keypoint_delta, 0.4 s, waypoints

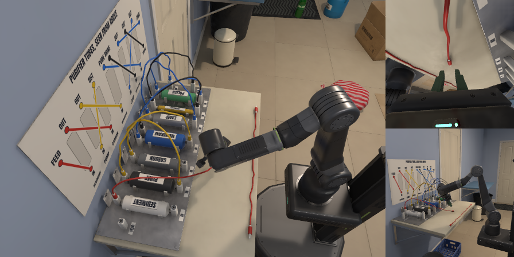R 126 914 580, 30 88 37, -72 -5 69, 25. Base. Camera 999, 0 79 61, 100 0 0

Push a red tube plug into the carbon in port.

R513532519514489511510493507
